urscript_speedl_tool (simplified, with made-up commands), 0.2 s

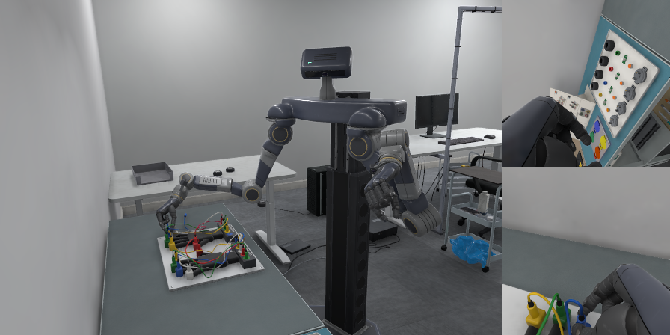R -376 623 1420, 18 82 -54, -94 -1 -33, 1, tips 16 35 124, 17 57 125, 7 45 63, -10 43 56, -22 42 51. L 349 376 895, 23 77 -60, 93 0 36, 11, tips 15 -28 124, 15 -66 126, 6 -43 74, -10 -40 66, -22 -39 60. Base. Camera 1451, -1 25 97, 100 4 0

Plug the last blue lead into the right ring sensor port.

right: speedl(in_tool([0.000, 0.000, 0.000, 0.00, 0.00, 0.00]), a=5)
right: rq_move(255)
right: set_thumb([0.002, 0.021, -0.005])
right: set_index([0.004, -0.027, -0.011])
right: set_middle([0.000, 0.000, 0.000])
right: set_ring([0.000, 0.000, 0.000])
right: set_little([0.000, 0.000, 0.000])
left: speedl(in_tool([0.000, 0.000, 0.000, 0.00, 0.00, 0.00]), a=5)
left: rq_move(225)
left: set_thumb([0.000, 0.000, 0.000])
left: set_index([0.000, 0.000, 0.000])
left: set_middle([0.000, 0.000, 0.000])
left: set_ring([0.000, 0.000, 0.000])
left: set_little([0.000, 0.000, 0.000])
set_base([0.000, 0.000, 0.00])
